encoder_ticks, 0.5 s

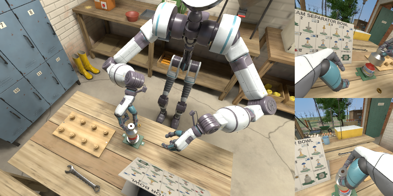R joints 61 39 -37 125 24 -88 95, 719 -123 184, 31 47 -83, 83 -56 -1, 17, tips 22 31 153, 23 82 155, 9 56 78. L joints 54 49 -41 117 52 -47 65, 679 81 93, -1 -70 -71, -100 1 0, 19, tips 21 -30 153, 22 -85 155, 9 -54 93. Torso joints 474. Base. Camera 1013 90 899, -56 -23 -79, -40 92 2
2744,2497,1622,3469,2319,1043,3132,17,22,31,153,23,82,155,9,56,78,2661,2605,1577,3377,2642,1514,2782,19,21,-30,153,22,-85,155,9,-54,93,474,0,0,2048

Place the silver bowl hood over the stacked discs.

2692,2500,1607,3451,2273,1103,3139,2,22,45,150,25,68,152,9,56,78,2661,2605,1577,3378,2641,1514,2782,19,21,-30,153,22,-85,155,9,-54,93,474,0,0,2048
